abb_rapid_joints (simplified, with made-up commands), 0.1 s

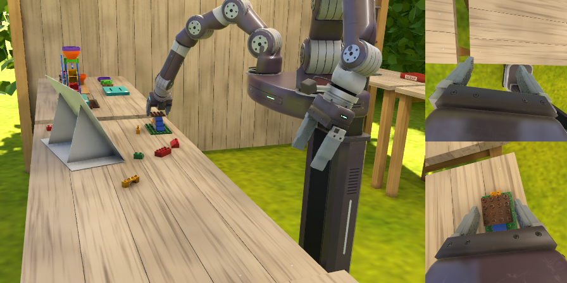R joints 45 46 55 50 82 -29 136, 363 -638 81, 0 -68 -73, -100 0 0, 77. L joints 71 25 14 112 41 37 70, 262 495 244, 37 -13 -92, -10 -99 10, 94. Torso joints 758. Base. Camera 753 1294 543, -31 -91 -29, -95 31 3
T_ROB_R: MoveAbsJ [44.6,46.3,55.0,50.0,82.1,-29.2,135.8], v10, fine, tool0;
T_ROB_R: g_MoveTo 76.7;
T_ROB_L: MoveAbsJ [70.6,24.6,14.0,111.6,40.6,37.1,70.3], v10, fine, tool0;
T_ROB_L: g_MoveTo 94.0;
Set_torso [758.2];
Set_base [0.0,0.0,0.0];

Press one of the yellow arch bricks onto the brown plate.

T_ROB_R: MoveAbsJ [44.6,46.4,54.8,50.0,82.3,-29.1,135.7], v10, fine, tool0;
T_ROB_L: MoveAbsJ [70.6,24.7,14.1,111.7,40.7,37.0,70.3], v10, fine, tool0;
Set_base [-0.2,0.2,0.0];
